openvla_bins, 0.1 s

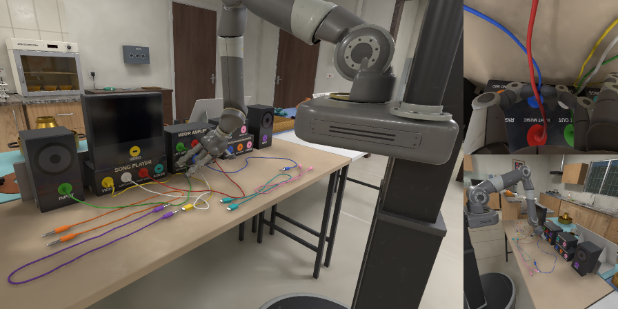R -124 40 1107, -48 68 55, -60 20 -77, 6, tips 0 -20 158, 30 122 160, 0 10 160, -30 122 160. Base. Camera 437, 4 -95 -32

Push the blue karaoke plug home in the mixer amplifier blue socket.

127 128 128 128 128 128 0 128 134 124 128 126 130 128 118 121 128 126 130 128 128 128
